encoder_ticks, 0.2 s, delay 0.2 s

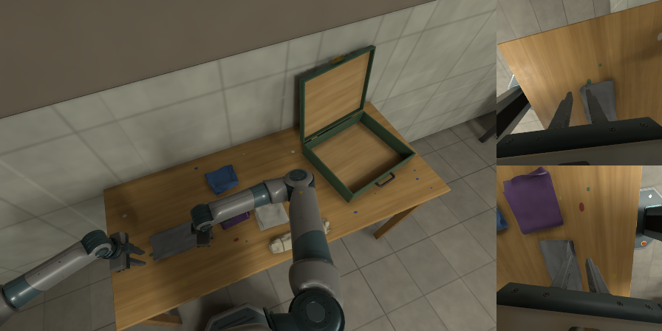R joints 68 27 -92 117 63 -81 17, 489 -35 100, 7 14 -99, -96 29 -3, 33. L joints 73 52 -96 117 75 -69 -28, 508 224 101, 0 -17 -99, 100 -8 2, 33. Torso joints 811. Base. Camera 102 -125 1168, 52 -16 -84, -36 -93 -4
2825,2360,1005,3380,2765,1132,2243,33,2882,2638,955,3374,2906,1267,1724,33,811,0,0,2048

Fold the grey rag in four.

2814,2287,1032,3349,2771,1055,2458,36,2914,2591,952,3266,3005,1223,1439,33,811,0,0,2048
